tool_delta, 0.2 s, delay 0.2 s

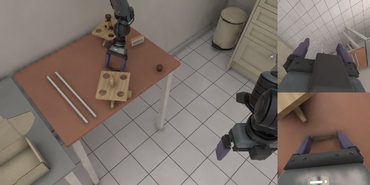R -133 916 840, -22 86 -45, -89 0 45, 84. L 261 572 224, 0 100 0, -100 0 0, 94. Base. Camera 935, 0 81 59, 100 0 0

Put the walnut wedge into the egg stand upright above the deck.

R500499500500500500463 B500500500
